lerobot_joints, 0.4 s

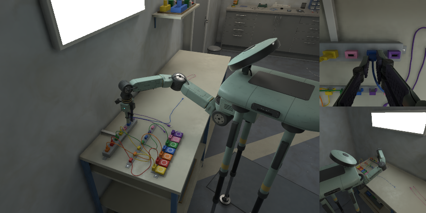R joints 3 110 -88 73 -72 97 55, 713 345 934, 1 0 -100, 29 -96 0, 14. Torso joints 585. Base. Camera -147 1064 1810, 52 -63 -57, -77 -64 -1
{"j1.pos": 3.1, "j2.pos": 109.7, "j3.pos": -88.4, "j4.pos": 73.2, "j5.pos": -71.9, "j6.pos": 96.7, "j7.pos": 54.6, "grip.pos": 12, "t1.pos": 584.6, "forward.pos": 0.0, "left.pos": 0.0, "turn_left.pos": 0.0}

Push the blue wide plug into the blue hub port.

{"j1.pos": 2.6, "j2.pos": 110.7, "j3.pos": -88.0, "j4.pos": 71.7, "j5.pos": -70.9, "j6.pos": 98.3, "j7.pos": 54.0, "grip.pos": 22, "t1.pos": 585.1, "forward.pos": 0.0, "left.pos": 0.0, "turn_left.pos": 0.0}
